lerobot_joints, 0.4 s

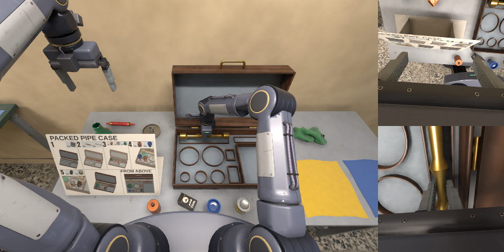R joints -6 67 8 72 -36 51 -56, 571 -83 55, 0 0 -100, 100 1 0, 18. L joints -5 13 3 69 -21 99 5, 449 283 481, 0 0 -100, 0 -100 0, 110. Torso joints 592. Base. Head 0 52. Camera 50 1 799, 62 0 -79, 0 -100 0
{"right_j1.pos": -5.7, "right_j2.pos": 67.0, "right_j3.pos": 7.6, "right_j4.pos": 71.9, "right_j5.pos": -35.8, "right_j6.pos": 50.6, "right_j7.pos": -56.0, "right_grip.pos": 16, "left_j1.pos": -4.6, "left_j2.pos": 13.4, "left_j3.pos": 3.4, "left_j4.pos": 69.4, "left_j5.pos": -20.9, "left_j6.pos": 99.4, "left_j7.pos": 4.9, "left_grip.pos": 100, "t1.pos": 592.3, "forward.pos": 0.0, "left.pos": 0.0, "turn_left.pos": 0.0, "pan.pos": 0.0, "tilt.pos": 51.6}

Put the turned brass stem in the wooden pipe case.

{"right_j1.pos": -5.4, "right_j2.pos": 68.7, "right_j3.pos": 7.2, "right_j4.pos": 71.2, "right_j5.pos": -36.2, "right_j6.pos": 49.3, "right_j7.pos": -55.9, "right_grip.pos": 0, "left_j1.pos": -4.6, "left_j2.pos": 13.4, "left_j3.pos": 3.4, "left_j4.pos": 69.5, "left_j5.pos": -20.9, "left_j6.pos": 99.4, "left_j7.pos": 4.9, "left_grip.pos": 100, "t1.pos": 592.4, "forward.pos": 0.0, "left.pos": 0.1, "turn_left.pos": 0.0, "pan.pos": 0.0, "tilt.pos": 51.6}
